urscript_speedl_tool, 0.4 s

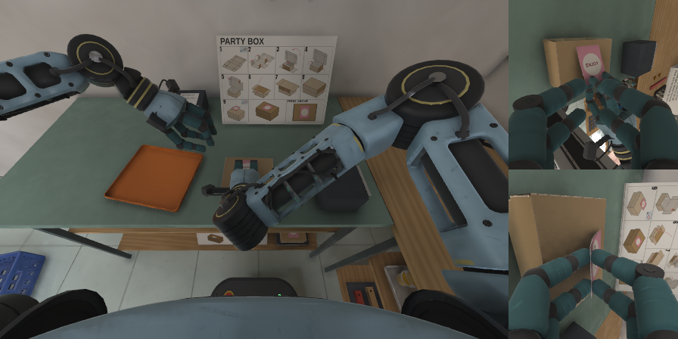R -19 409 282, 1 58 82, 0 -82 58, 0, tips 19 -8 130, 19 5 128, -19 5 129, -19 -8 130. L -114 313 313, 65 76 -2, 76 -65 -3, 13, tips 18 15 131, 19 -15 131, -19 -16 131, -19 15 131. Base. Head 0 54. Camera 512, 0 81 58, 100 0 0

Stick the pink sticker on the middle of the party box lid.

speedl(in_tool([0.000, -0.021, 0.003, 0.00, 0.00, 0.00]), a=5) # right
rq_move(254) # right
set_thumb([0.000, 0.000, 0.000]) # right
set_index([0.000, -0.005, -0.001]) # right
set_middle([0.000, 0.000, 0.000]) # right
set_ring([0.000, 0.000, 0.000]) # right
speedl(in_tool([0.000, 0.000, 0.000, 0.00, 0.00, 0.00]), a=5) # left
rq_move(223) # left
set_thumb([0.000, 0.000, 0.000]) # left
set_index([0.000, 0.000, 0.000]) # left
set_middle([0.000, 0.000, 0.000]) # left
set_ring([0.000, 0.000, 0.000]) # left
set_base([0.000, 0.000, 0.000])
set_head([0.00, 0.00])
